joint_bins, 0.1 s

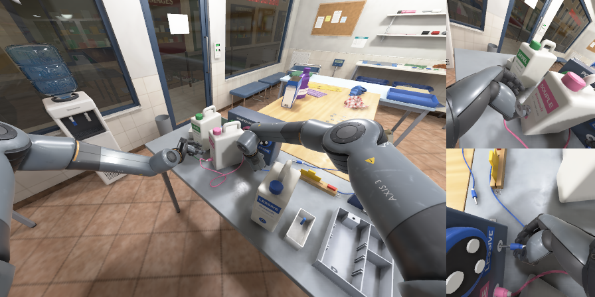R joints 94 29 -117 54 -85 62 28, 709 -149 933, 78 -8 -62, -58 -47 -66, 3, tips 16 33 123, 25 60 125, 6 45 65, -13 42 58. L joints 91 65 -125 98 -26 -27 -144, 684 137 1016, 45 -73 -51, -83 -56 8, 34, tips 18 -21 124, 26 -72 124, 6 -72 124, -13 -40 66. Torso joints 710. Base. Camera 136 4 1475, 77 3 -63, 4 -100 0

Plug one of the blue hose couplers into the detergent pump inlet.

127 127 128 126 128 128 126 1 128 128 128 128 128 128 128 128 128 128 128 128 128 128 128 128 128 128 128 91 128 128 128 128 128 128 128 128 128 128 128 128 128 128 128 128
